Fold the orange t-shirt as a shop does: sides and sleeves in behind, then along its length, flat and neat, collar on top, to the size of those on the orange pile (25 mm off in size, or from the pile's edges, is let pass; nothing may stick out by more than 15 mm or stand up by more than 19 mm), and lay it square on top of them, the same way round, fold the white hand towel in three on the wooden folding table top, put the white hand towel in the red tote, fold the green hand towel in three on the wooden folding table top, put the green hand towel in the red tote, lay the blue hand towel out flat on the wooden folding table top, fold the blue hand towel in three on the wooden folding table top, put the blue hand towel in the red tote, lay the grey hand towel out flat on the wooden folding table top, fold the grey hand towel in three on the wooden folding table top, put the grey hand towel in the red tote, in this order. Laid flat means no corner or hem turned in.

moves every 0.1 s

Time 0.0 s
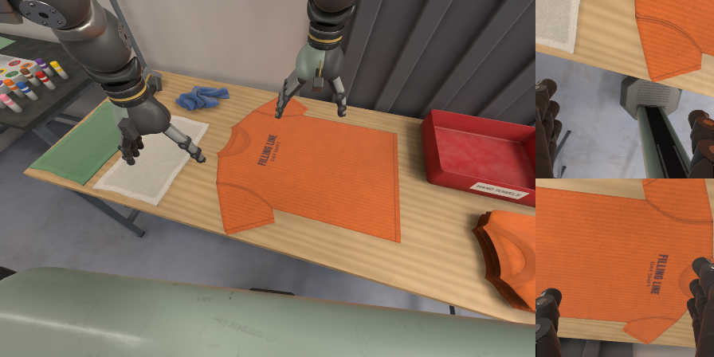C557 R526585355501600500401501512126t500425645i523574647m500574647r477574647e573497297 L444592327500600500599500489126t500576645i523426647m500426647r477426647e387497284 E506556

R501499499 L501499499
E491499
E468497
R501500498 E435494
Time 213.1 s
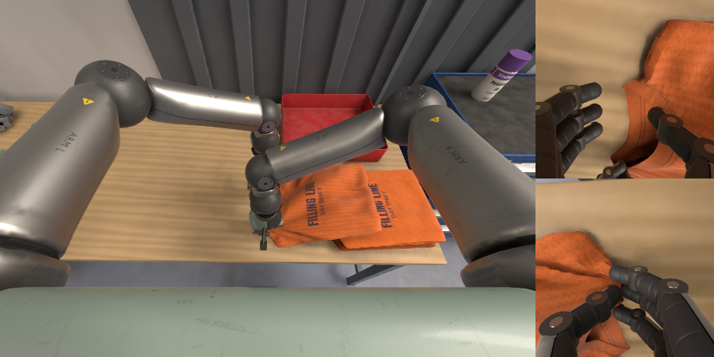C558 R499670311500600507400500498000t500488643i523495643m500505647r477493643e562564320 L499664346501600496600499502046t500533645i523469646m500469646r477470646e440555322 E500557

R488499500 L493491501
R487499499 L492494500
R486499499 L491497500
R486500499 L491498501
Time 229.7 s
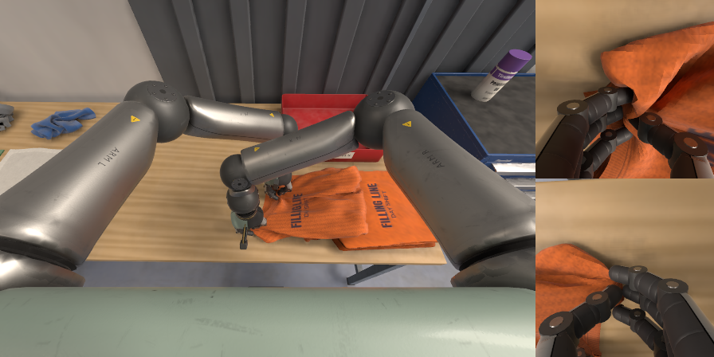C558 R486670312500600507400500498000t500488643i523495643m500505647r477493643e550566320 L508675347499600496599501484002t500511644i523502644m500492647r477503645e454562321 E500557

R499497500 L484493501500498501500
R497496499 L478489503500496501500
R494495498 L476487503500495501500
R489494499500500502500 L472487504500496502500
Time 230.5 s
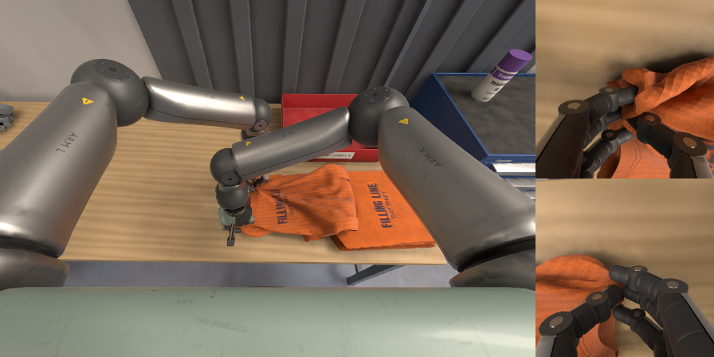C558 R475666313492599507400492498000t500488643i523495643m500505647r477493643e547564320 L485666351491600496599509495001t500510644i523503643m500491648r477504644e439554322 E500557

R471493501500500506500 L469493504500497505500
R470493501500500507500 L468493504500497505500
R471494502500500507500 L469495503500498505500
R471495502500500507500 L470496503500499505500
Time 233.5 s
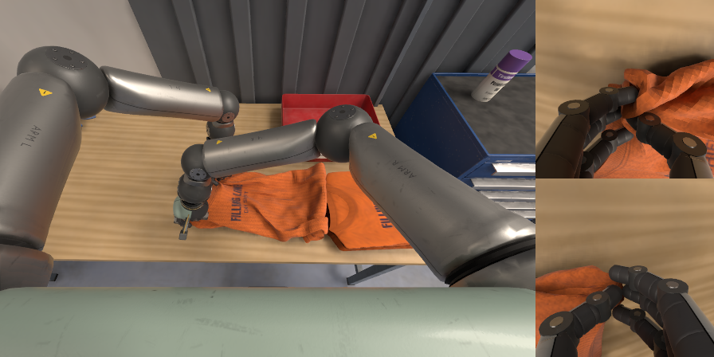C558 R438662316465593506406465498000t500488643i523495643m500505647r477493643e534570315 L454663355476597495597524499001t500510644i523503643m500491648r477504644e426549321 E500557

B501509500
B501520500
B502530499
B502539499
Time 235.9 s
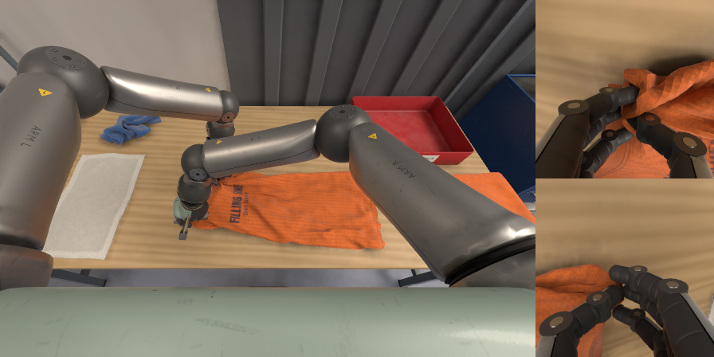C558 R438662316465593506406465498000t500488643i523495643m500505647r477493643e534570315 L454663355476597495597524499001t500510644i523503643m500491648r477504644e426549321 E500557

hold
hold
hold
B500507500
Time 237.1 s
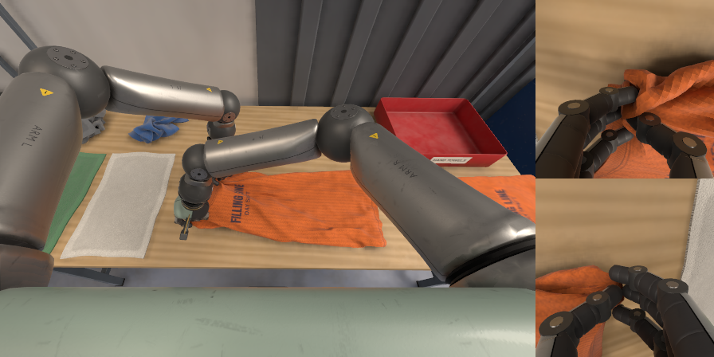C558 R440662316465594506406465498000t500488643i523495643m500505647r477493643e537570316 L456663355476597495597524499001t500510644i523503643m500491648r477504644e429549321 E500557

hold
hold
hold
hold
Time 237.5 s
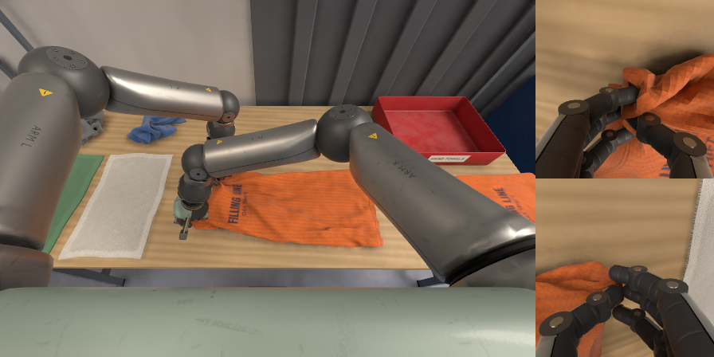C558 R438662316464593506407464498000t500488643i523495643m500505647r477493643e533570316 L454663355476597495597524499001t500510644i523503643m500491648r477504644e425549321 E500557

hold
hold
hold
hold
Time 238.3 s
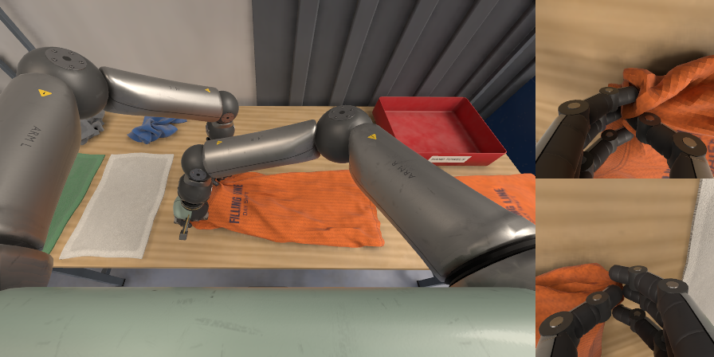C558 R438663316465593506406465498000t500488643i523495643m500505647r477493643e534570315 L454664355477597495597523499001t500510644i523503643m500491648r477504644e425549321 E500557

R500509498500500498500 L500507495500500497500
R500511498500500497500 L501510494501499496500
R499512499501500497500 L501511494501499496500
R499512499501499498500 L500510494501500496500
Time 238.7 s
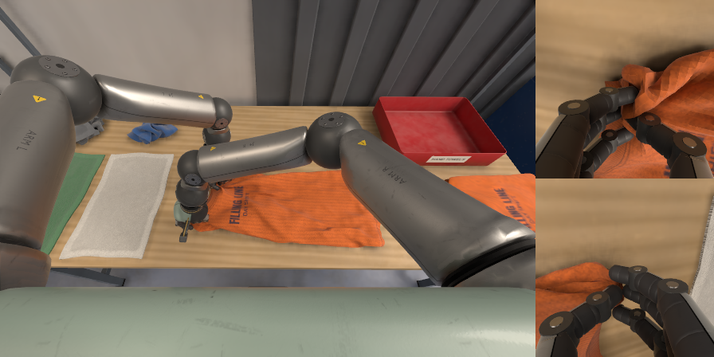C558 R438668316469595507405469498000t500488643i523495643m500505647r477493643e530572314 L454668353482598496598518500001t500510644i523503643m500491648r477504644e422552320 E500557

R500509499500499498500 L500508495500500497500
R501506499 L501506496500500498500
R501503499 L501503498
hold
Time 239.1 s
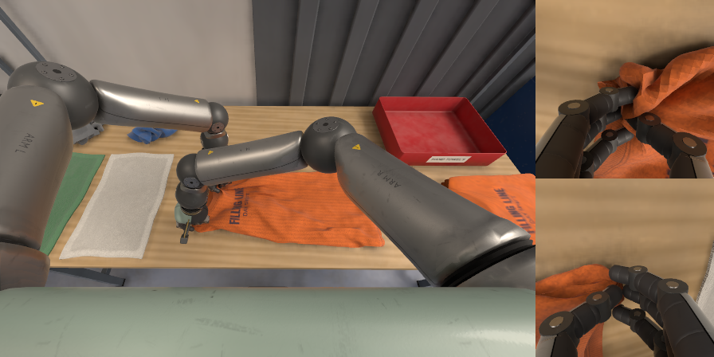C558 R438671316470595506405470497000t500488643i523495643m500505647r477493643e528574312 L454671352485599496599515499001t500510644i523503643m500491648r477504644e419554320 E500557

hold
hold
R500500498 L500500499500500499500
L500501500500500497500
R501501498 L499502500500500496500
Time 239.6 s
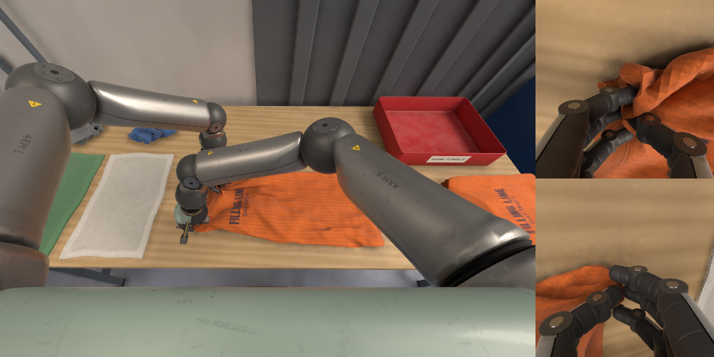C558 R438671316470595506405470497000t500488643i523495643m500505647r477493643e528574312 L454671352487599496599513500001t500510644i523503643m500491648r477504644e418554319 E500557

R501502498 L498503500500500495500
R501503497 L498503500500500495500
R501503497 L499503501501500495500
L499503500500500495500
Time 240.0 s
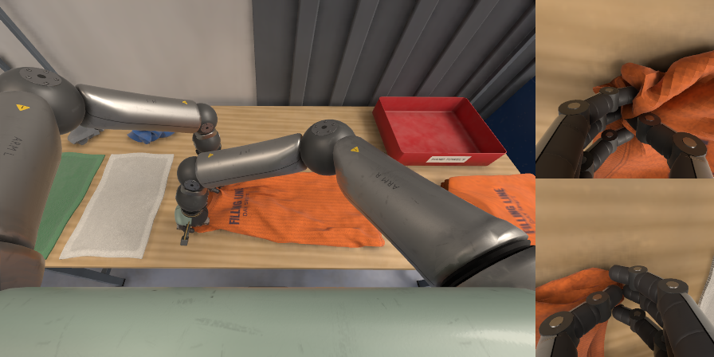C558 R438672315470595506405470497000t500488643i523495643m500505647r477493643e528575312 L453673353493600496600507499001t500510644i523503643m500491648r477504644e413555318 E500557

R501501498 L499502500
L500501500500500499500
L501500499
hold
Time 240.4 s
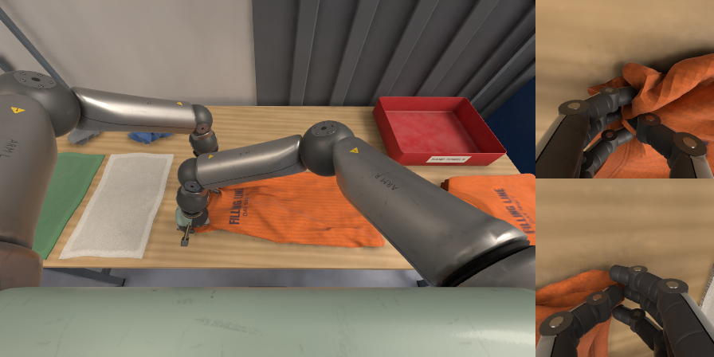C558 R438673315470595506405470497000t500488643i523495643m500505647r477493643e528575312 L453674353497600496600503499001t500510644i523503643m500491648r477504644e411556317 E500557

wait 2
Rt500510496r500501500 Lt500489495
Rt500502498i500510502m500500498r500510502 Lt500497497i500491502m500503497r500493501
Rt500487501i500525504m500516500r500528504 Lt500514501i500478504m500487499r500476503
Rt500477502i500536503m500526500r500538503 Lt500525501i500467503m500483499r500466502
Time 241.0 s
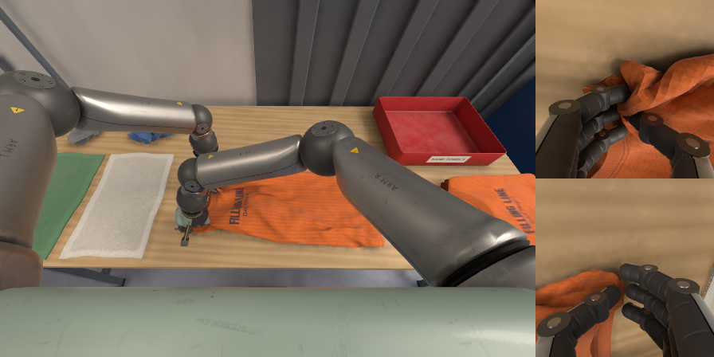C558 R438673315470595506405470497011t500484643i523510646m500513647r477509646e528575312 L453674353497600496600503499012t500515644i523490646m500485647r477491646e411556317 E500557

Rt500477502m500522500 Lt500527501i500475501m500476499r500473501
Ri500519500m500517500r500519500 Lt500518501i500481500m500483500r500481500
Lt500508500m500490500r500490500
Rt500495500i500504500 Lm500497500
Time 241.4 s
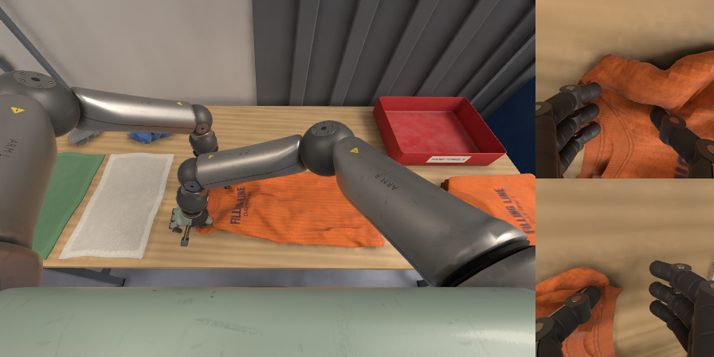C558 R438673315470595506405470497050t500466645i523534647m500533647r477534647e528575312 L453674353497600496600503499052t500535645i523468646m500466647r477467647e411556317 E500557

hold
Li500497500
Rt500497501 L500499499
hold
L500499499
L500499499
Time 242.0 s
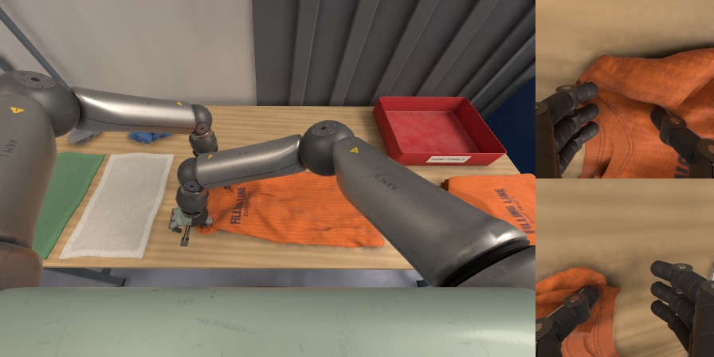C558 R438673315470595506405470497052t500464645i523534647m500534647r477534647e528575312 L452674353497600496600503499052t500536645i523465646m500466647r477466647e411556317 E500557

Rt500497500 L499499499
L499499499
L499499499
L499498499
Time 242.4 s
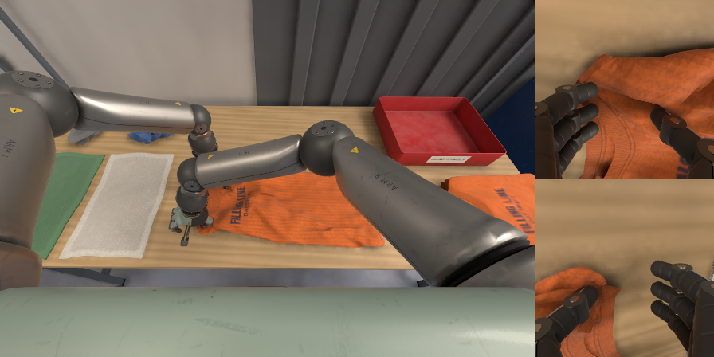C558 R438673315470595506405470497053t500464645i523534647m500534647r477534647e528575312 L452674353497600496600503499052t500536645i523465646m500466647r477466647e411555317 E500557

R502499500 L498498499
R502498499 L498498499i500500501
R501497499 L498497499
R500495499 L497495499i500501500
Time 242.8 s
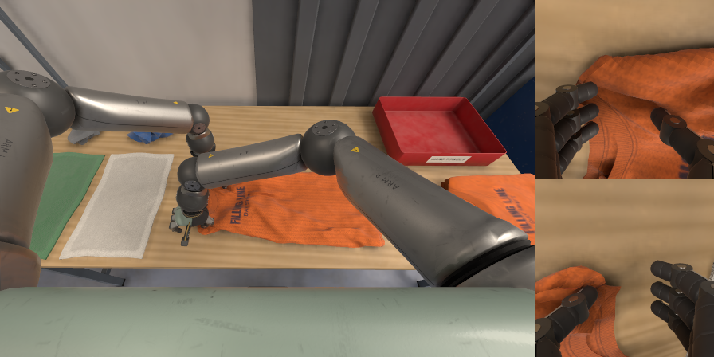C558 R438672315470595506404470497054t500463645i523534647m500534647r477534647e528575312 L451673353497600496600503499052t500536645i523465647m500466647r477466647e410555316 E500557

R500493499t500500501 L497493499
R501490499t500501500 L497489499
R501486499t500502500 L497485499
R501479499 L496479499
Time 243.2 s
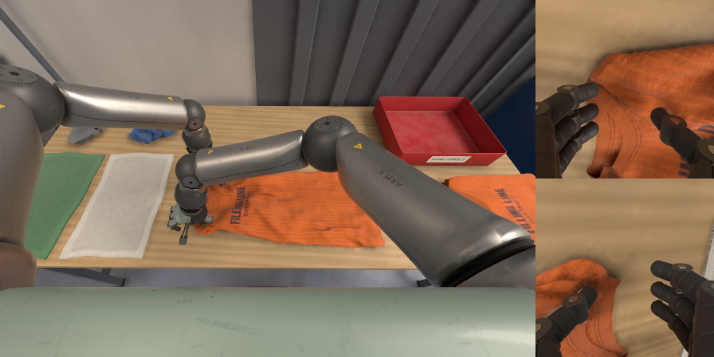C558 R438668315470595506405470498054t500463645i523534647m500534647r477534647e529573313 L449669353497600496600503499052t500536645i523466647m500466647r477466647e407552316 E500557

R503473499e503483506 L495474499
R511469499 L490470499
R521468499 L485470499500500500500
R526469499 L484471499
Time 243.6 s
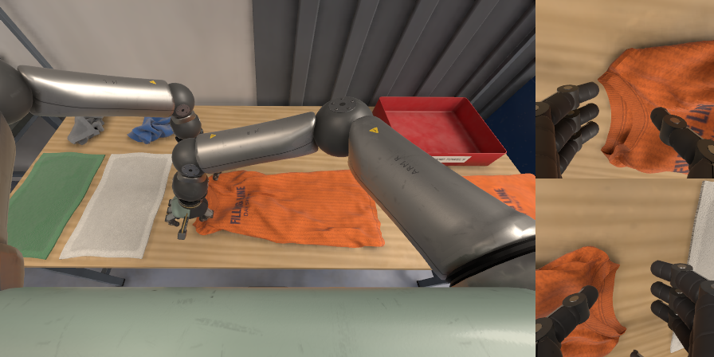C558 R441658315470595506405470497053t500463645i523534647m500534647r477534647e534565317 L445659353497600496600503499052t500536645i523466647m500466647r477466647e402545313 E500557

R528472499 L484473498
R531477499500497499500 L486476496500497500500
R534482499501493498500 L487480495500494500500
R536487499501490498500e530485506 L489486493500491500500
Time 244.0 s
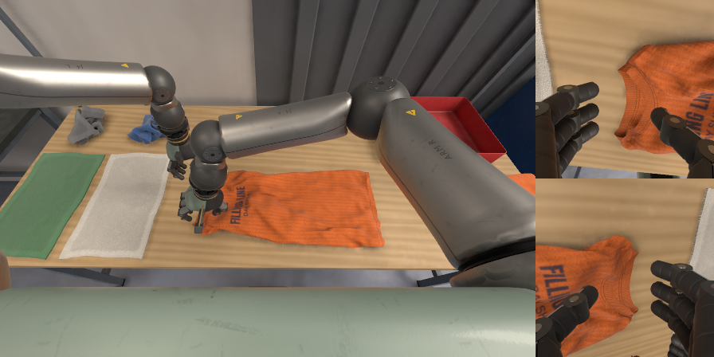C558 R453647315471595506405471494053t500464645i523534647m500534647r477534647e547560320 L438648352498600496600502503052t500536645i523466647m500466647r477466647e394539308 E500557

R538491499501488498500 L491490491500489500500
R540494498501487497500 L492492490500487501500
R541495499502487497500 L492494490500487501500
R540495499502488497500 L493495490500487500500
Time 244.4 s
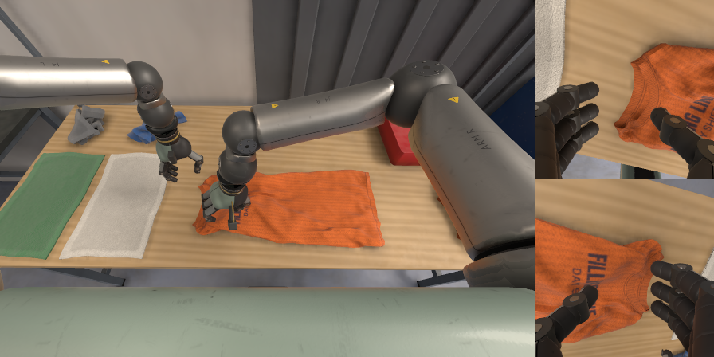C558 R472643314473596503407475474053t500464645i523534647m500534647r477534647e561554322 L433644349498600496597503522052t500536645i523466647m500466647r477466647e389538304 E500557

R541495499501488497500 L493494490501487500500
R540495498501487498500e533488497 L493494490501487500500
R540495498501487498500 L493495489500488500500e491497492
R541494499502488497500 L493494489500487500500
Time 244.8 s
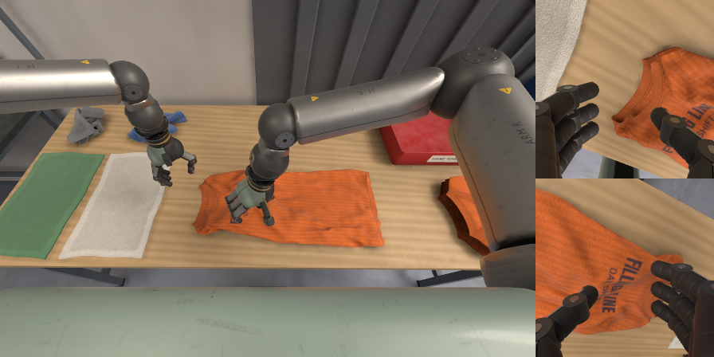C558 R489640314476597500413479456053t500464645i523534647m500534647r477534647e576549320 L430641344499600497591502541052t500536645i523466647m500466647r477466647e384537300 E500557

R541495499502488497500 L493493490500487501500
R540496499501488498500 L493495489500487501500
R540495499501488498500 L493495490501487500500
R540495499501487497500 L493494490501487500500
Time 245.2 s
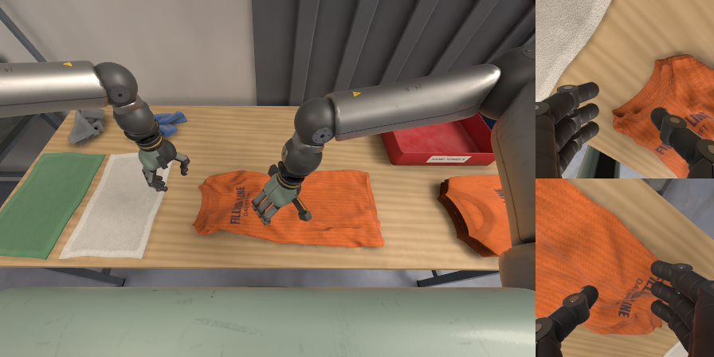C558 R505639314480598498420482443053t500464645i523534647m500534647r477534647e591546316 L427640341499600497583502556052t500536645i523466647m500466647r477466647e379537295 E500557

R541495499502487497500 L492494490500488500500
R540495498502488497500 L492495489500488500500
R541494499502488497500 L493494490500487500500
R541495499501488497500e528490482 L493494490500487500500
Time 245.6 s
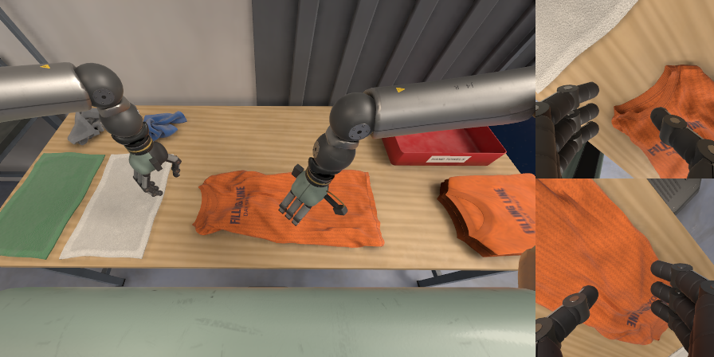C558 R524637313484599497434488426053t500464645i523534647m500534647r477534647e605543309 L422638336500600498569502573052t500536645i523466647m500466647r477466647e374538290 E500557

R541495499501488497500 L493494490500487500500
R540495499502487498500 L493494489501487501500
R540495498502487498500 L492495489501487501500
R540495498501488497500 L492495490500487500500
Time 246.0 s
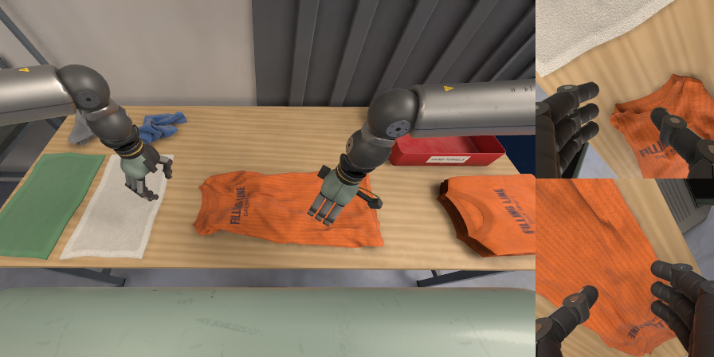C558 R542635313488599497449491415053t500464645i523534647m500534647r477534647e618541299 L419636332500600499553501585052t500536645i523466647m500466647r477466647e370538285 E500557

R540495499501488497500 L492494490500487500500
R540495499502487497500 L493494490500488500500
R541495498502487497500e521496473 L493495490501488500500
R540495498502488497500e519496473 L492495490501487500500
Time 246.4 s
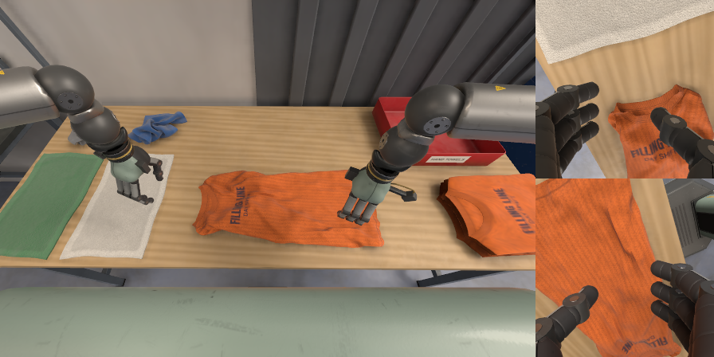C558 R559633313493600497466495406053t500464645i523534647m500534647r477534647e628539287 L415634329501600499536501593052t500536645i523466647m500466647r477466647e366539280 E500557

R540495499502488497500 L492494489500487500500e494498489
R540495499501487497500 L492494489500487500500
R540495499501487497500e514500474 L493495490500487500500
R538495498502488497500e513498473 L493495490500487501500
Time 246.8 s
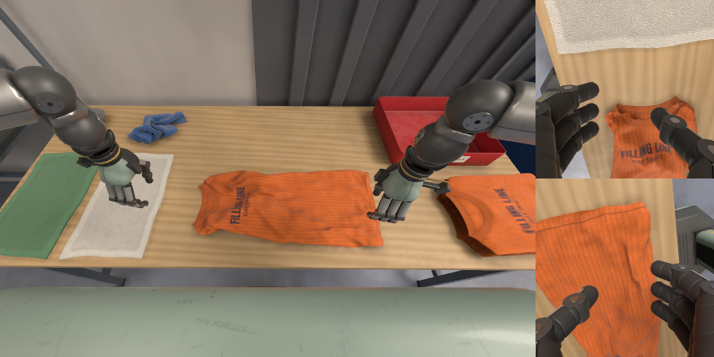C558 R575631313496600498481497402053t500464645i523534647m500534647r477534647e636539274 L412632325501600500519500598052t500536645i523466647m500466647r477466647e363539274 E500557

R535495499502488497500e511499476 L493495491500488501500
R531496499501490498500 L493495492500490500500
R525497498501493498500 L495497493500493500500
R514498498 L498498496500496500500
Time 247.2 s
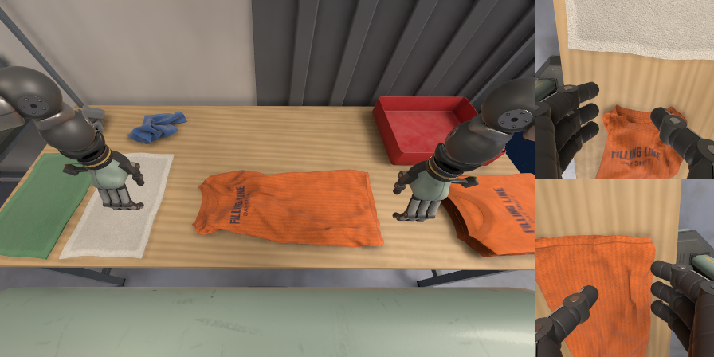C558 R590629312500600500498500400053t500464645i523534647m500534647r477534647e641540263 L409630321500600500501500600052t500536645i523466647m500466647r477466647e361540270 E500557

L499499498
hold
hold
hold
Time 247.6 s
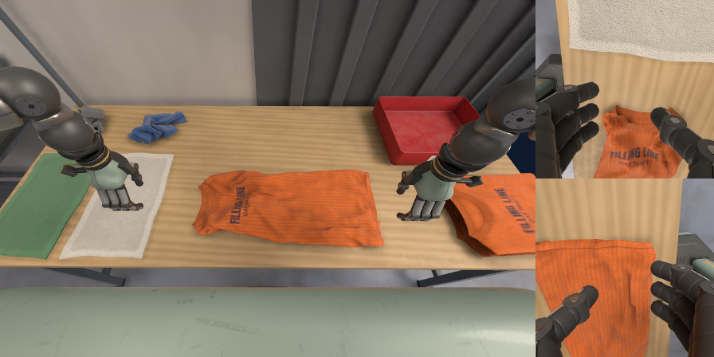C558 R592629312500600500499500400053t500464645i523534647m500534647r477534647e641540262 L409630321500600500500500600052t500536645i523466647m500466647r477466647e361540269 E500557

L500499499
B498496500
B493485501
B487470501
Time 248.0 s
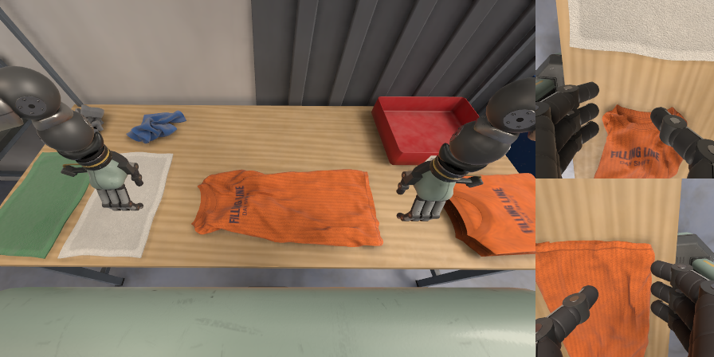C558 R592629312501600500499500400053t500464645i523534647m500534647r477534647e643540261 L410630321501600500500500600052t500536645i523466647m500466647r477466647e363540269 E500557

B483460501
B482458500
B485464500
B490477501
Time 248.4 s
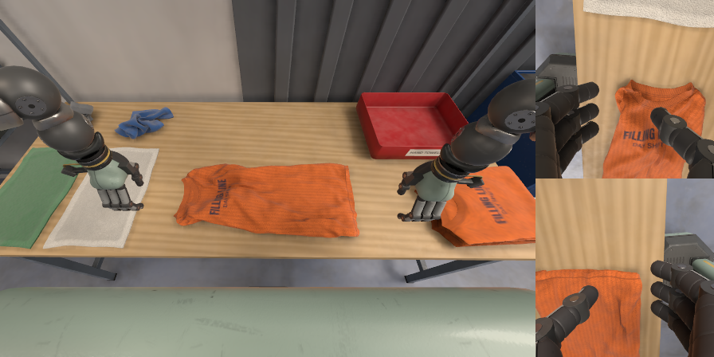C557 R591630313500600501499501400053t500464645i523534647m500534647r477534647e639541263 L408628321500600500500500600052t500536645i523466647m500466647r477466647e359540271 E500557

hold
hold
hold
hold
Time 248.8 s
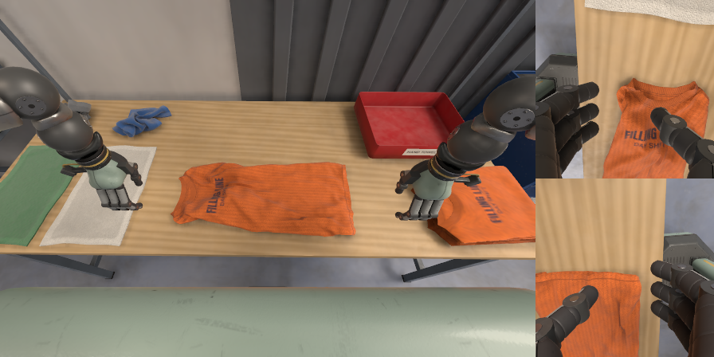C558 R591629313501600500499500400053t500464645i523534647m500534647r477534647e642540263 L409630321501600499500501600052t500536645i523466647m500466647r477466647e362540269 E500557

R506500496500500501500
hold
hold
hold
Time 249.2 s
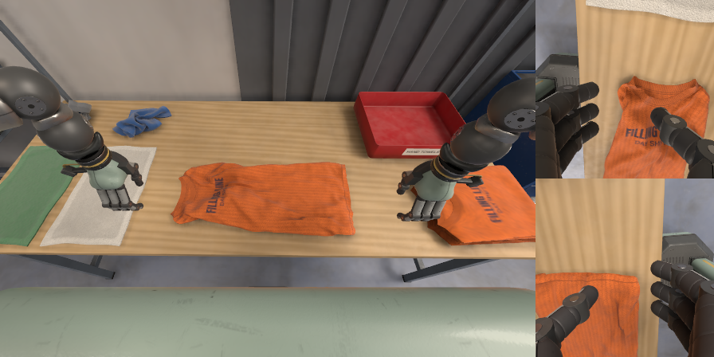C558 R591629312500600500499500400053t500464645i523534647m500534647r477534647e640541263 L409629321500600500500500600052t500536645i523466647m500466647r477466647e360540270 E500557

hold
hold
R500498499 L500498499
R501492498e500493501 L501491498e501493501
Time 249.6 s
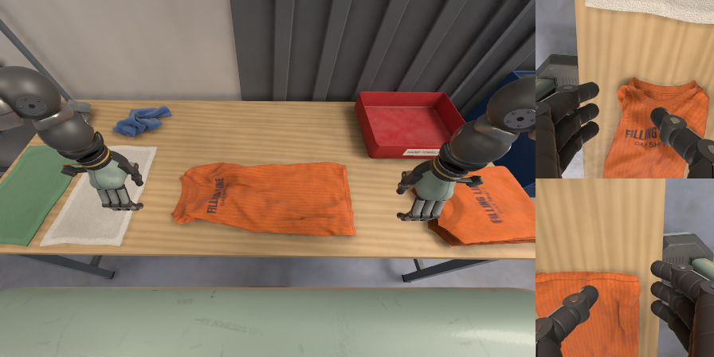C558 R592629312500600500499500400053t500464645i523534647m500534647r477534647e641540262 L409629321500600500500500600052t500536645i523466647m500466647r477466647e361540269 E500557

R501484498e500485501 L501483498e501485501
R500477499e500479501 L500477499e501479501
R499477499e499480501 L499477499e500481502
R499477499e499480502 L500478499e501480502
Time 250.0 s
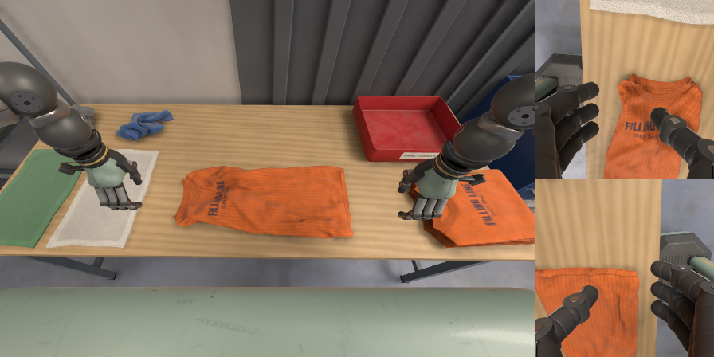C558 R592627312500600500499500400053t500464645i523534647m500534647r477534647e641539262 L409628321500600500500500600052t500536645i523466647m500466647r477466647e361538269 E500557

R500481499e499480502 L500481499e501480502
R501485499e499482502 L500485499e501482502
R501491499e499486502 L500491500e501487503
hold
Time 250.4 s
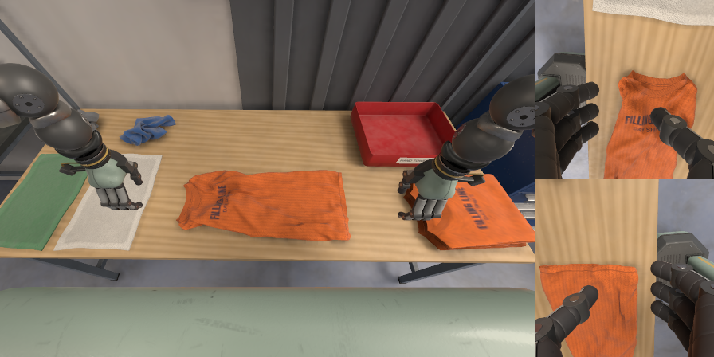C558 R592628312500600500499500400053t500464645i523534647m500534647r477534647e641540262 L409629321500600500500500600052t500536645i523466647m500466647r477466647e361539270 E500557

hold
hold
hold
R496505507t500501500i500499500m500498500r500499500 L504505505t500499500i500501500m500501500r500501500
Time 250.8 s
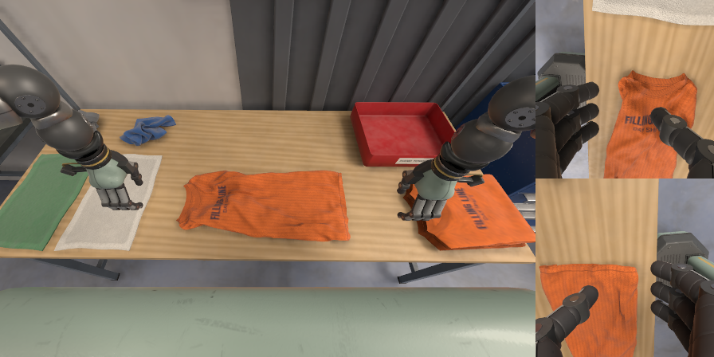C558 R592628312500600500499500400053t500464645i523534647m500534647r477534647e641540262 L409629321500600500500500600052t500536645i523466647m500466647r477466647e361539270 E500557

R492511517t500502500m500499500 L508511512t500498500
R489516524t500507499i500497500m500496500r500497500 L511516519t500493499i500504499m500503499r500504499
R487518529t500501500i500499500m500499500r500499500 L512518523t500499500i500501500m500501500r500501500
R487520530t500506499i500496500m500496499r500497500 L514519524t500495500i500503500m500503500r500503500
